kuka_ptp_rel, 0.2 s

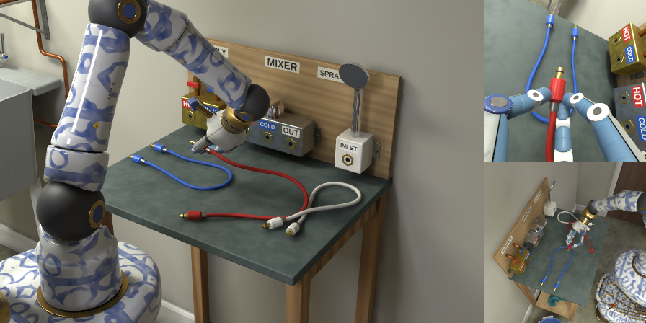R joints -18 24 -34 117 73 64 -50, 517 100 109, 26 69 -68, 96 -24 13, 9, tips 0 -28 145, 5 0 148, -5 -1 148. Torso joints 474. Base. Camera -477 -827 763, 68 57 -46, 64 -77 -1

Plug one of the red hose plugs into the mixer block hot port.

PTP_REL {A1 -1.90, A2 -2.56, A3 0.21, A4 3.42, A5 5.16, A6 -6.35, A7 2.43}
GRIP(35.7)
SET_thumb({thumb_x 0.0, thumb_y -0.6, thumb_z 0.5})
SET_index({index_x 0.5, index_y 0.1, index_z 0.6})
SET_middle({middle_x -0.1, middle_y 0.1, middle_z 1.1})
